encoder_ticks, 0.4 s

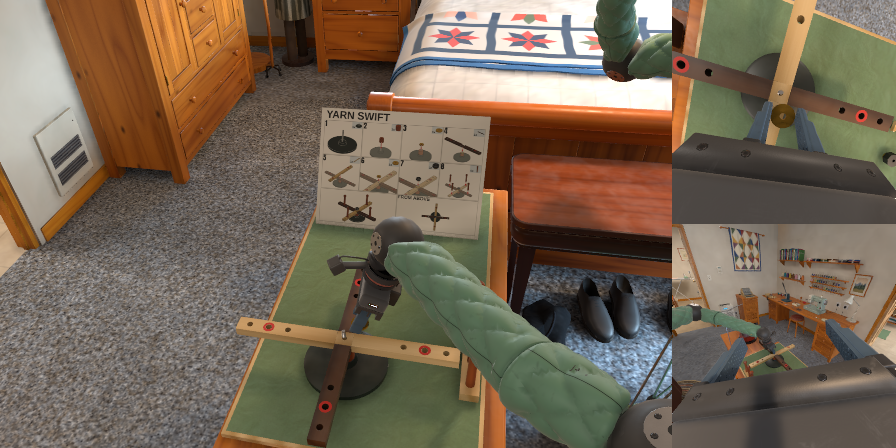R joints 54 35 -21 135 -102 58 -3, 595 -43 667, 37 93 -7, 90 -33 28, 110. L joints 59 72 -72 110 -121 70 62, 739 508 145, 33 12 -94, 35 -94 0, 33. Torso joints 814. Camera 365 1142 964, 42 -66 -62, -86 -50 -6
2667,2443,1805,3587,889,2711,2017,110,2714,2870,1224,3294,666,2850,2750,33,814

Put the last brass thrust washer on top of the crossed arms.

2667,2443,1806,3587,889,2711,2016,110,2712,2868,1225,3281,664,2848,2746,23,814
